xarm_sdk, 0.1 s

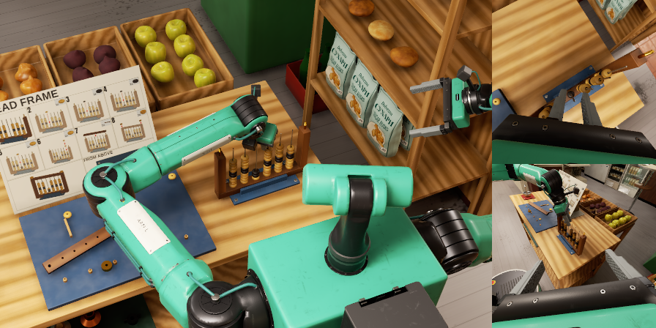R 413 -375 359, 51 70 -50, 86 -45 25, 110. L 607 -56 168, 32 -26 -91, -64 -77 0, 27. Base. Camera -590 475 1588, 61 -25 -75, -36 -93 2
right.set_servo_cartesian([413.1, -375.0, 359.2, 153.2, -56.1, 85.1])
right.set_gripper_position(850)
left.set_servo_cartesian([607.1, -56.1, 167.7, 179.9, -24.3, -39.6])
left.set_gripper_position(209)
base.move(0.0, 0.0, 0.0)

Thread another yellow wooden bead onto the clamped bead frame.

right.set_servo_cartesian([413.1, -374.9, 359.2, 153.1, -56.1, 85.2])
left.set_servo_cartesian([607.1, -56.1, 169.8, 179.9, -24.3, -39.6])
left.set_gripper_position(264)
